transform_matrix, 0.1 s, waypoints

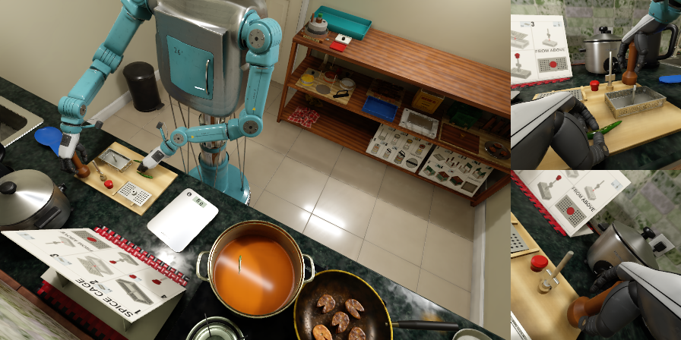R 541 -236 930, 0 0 -100, 98 19 0, 42, tips 15 18 124, 23 75 125, 7 75 125. L 383 -79 869, 5 -61 -79, -100 -7 -1, 0, tips 18 -34 106, 19 -55 107, 7 -44 69. Base. Camera 828 612 1841, -55 -23 -80, -49 87 9
right matrix: -0.187 0.982 -0.001 0.541 0.982 0.187 0.000 -0.236 0.000 -0.001 -1.000 0.930; gripper: 0.042; thumb: 0.015 0.018 0.124; index: 0.023 0.075 0.125; middle: 0.007 0.075 0.125
left matrix: 0.055 -0.997 0.051 0.383 -0.785 -0.074 -0.614 -0.079 0.617 -0.006 -0.787 0.869; gripper: 0.000; thumb: 0.018 -0.034 0.106; index: 0.019 -0.055 0.107; middle: 0.007 -0.044 0.069
base: 0.000 0.000 0.000

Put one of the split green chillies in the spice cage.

right matrix: -0.184 0.983 0.001 0.541 0.983 0.184 0.005 -0.237 0.004 0.002 -1.000 0.964
left matrix: 0.075 -0.996 0.056 0.382 -0.782 -0.094 -0.616 -0.078 0.618 0.002 -0.786 0.877; thumb: 0.019 -0.039 0.104; index: 0.020 -0.050 0.105; middle: 0.007 -0.044 0.067
base: 0.000 0.001 0.000
